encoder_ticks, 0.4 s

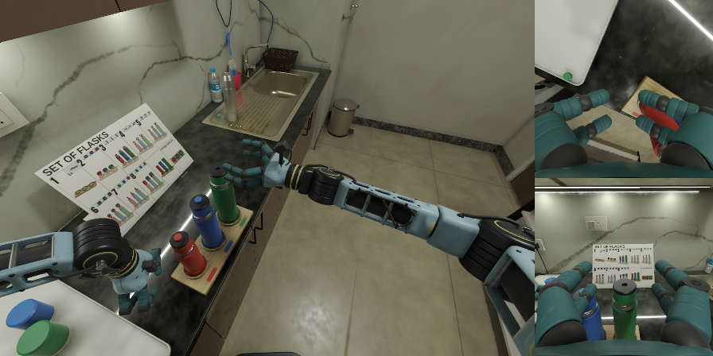R joints 55 39 -76 100 3 8 149, 538 60 1175, 42 91 0, 91 -42 0, 82, tips 19 -49 131, 19 49 131, -19 48 131, -19 -49 131. L joints 86 82 -117 136 -114 70 65, 305 278 980, 0 0 -100, 99 11 0, 30, tips 19 23 109, 19 -23 109, -19 -23 109, -19 23 109. Torso joints 846. Base. Camera 132 -1 1546, 68 -2 -74, -3 -100 0
2676,2488,1186,3181,2083,2136,3742,82,19,-49,131,19,49,131,-19,48,131,-19,-49,131,3030,2977,718,3596,755,2841,2790,30,19,23,109,19,-23,109,-19,-23,109,-19,23,109,846,0,0,2048

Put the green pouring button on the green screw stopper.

2675,2488,1187,3183,2083,2135,3742,82,19,-49,131,19,50,131,-19,49,131,-19,-49,131,2832,2908,609,3599,445,2722,2828,30,19,23,109,19,-24,110,-19,-22,109,-19,23,109,846,0,0,2048
